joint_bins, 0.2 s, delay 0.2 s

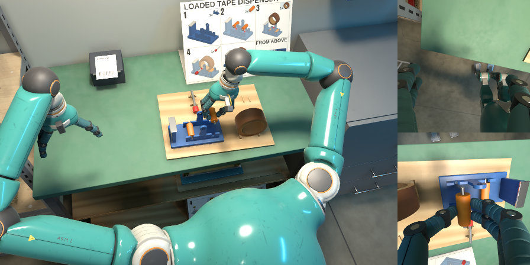R joints 127 71 -68 114 112 -87 -3, 451 -101 126, 5 20 -98, 20 96 21, 16, tips 0 -17 145, 12 16 147, -12 17 146. L joints 162 94 -101 101 120 -109 131, 437 335 229, 0 0 -100, 0 -100 0, 126, tips 0 75 145, 12 -74 147, -12 -74 147. Torso joints 347. Base. Camera -131 238 1038, 49 -24 -84, -38 -92 4

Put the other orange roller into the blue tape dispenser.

120 128 125 134 119 136 130 3 128 128 128 128 128 128 128 128 128 128 128 128 128 128 128 128 255 128 128 128 128 128 128 128 128 128 128 128 128 128
